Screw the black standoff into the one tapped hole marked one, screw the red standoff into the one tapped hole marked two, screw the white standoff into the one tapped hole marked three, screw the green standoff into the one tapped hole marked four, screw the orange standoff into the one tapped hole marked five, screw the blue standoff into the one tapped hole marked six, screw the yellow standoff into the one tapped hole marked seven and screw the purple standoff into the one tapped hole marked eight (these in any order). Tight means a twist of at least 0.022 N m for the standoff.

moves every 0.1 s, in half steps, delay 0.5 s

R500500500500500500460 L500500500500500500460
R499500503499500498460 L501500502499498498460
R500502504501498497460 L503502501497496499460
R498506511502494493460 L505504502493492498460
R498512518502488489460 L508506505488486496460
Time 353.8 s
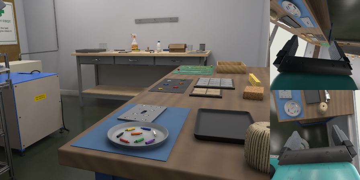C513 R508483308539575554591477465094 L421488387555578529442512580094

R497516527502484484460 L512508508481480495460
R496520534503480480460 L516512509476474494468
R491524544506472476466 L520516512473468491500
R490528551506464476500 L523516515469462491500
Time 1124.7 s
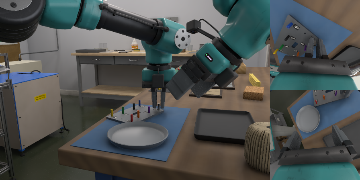C513 R524532373439573531561519577094 L514552421500600500600500498012

L500500500502396499500
L500500500502400499500
L500500500500424500500
L500500500500452500496
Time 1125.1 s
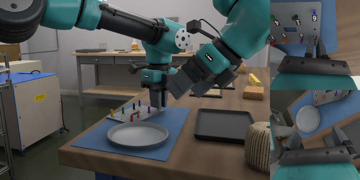C513 R524532373439573531561519577094 L514552421500600500571500570012

L500500500500494500500
L500500500500536500500
L500500500500572500497
L500500500500596500500
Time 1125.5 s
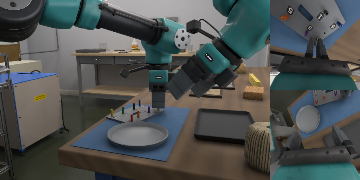C513 R524532373439573531561519577094 L514552421500600501501499600012

L500500500500604500500
L500500500500606500500
L500500500500604500500
L500500500500604500504
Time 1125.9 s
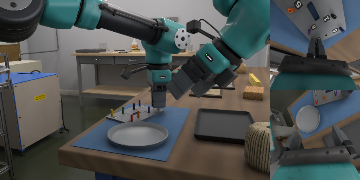C513 R524532373439573531561519577094 L514552421500600500493500600006

L500500500500604500500
L500500500498606501500
L500500500498604501500
L500500500500606500500
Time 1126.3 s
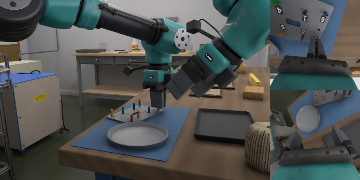C513 R524532373439573531561519577094 L514552421500600501556499583004

L500500500502604499500
L500500500500604500500
L500500500500604500500
L500500500500606500500
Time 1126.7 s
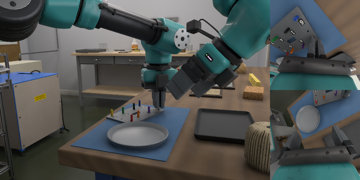C513 R524532373439573531561519577094 L514552421500600500600500508005

L500500500500606500500
L500500500500606500500
L500500500500604500500
L500500500500604500500
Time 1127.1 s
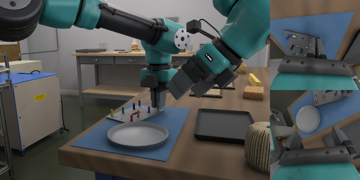C513 R524532373439573531561519577094 L514552421500600500576500435005

L500500500500606500500
L500500500500604500500
L500500500500604500500
L500500500500606500500
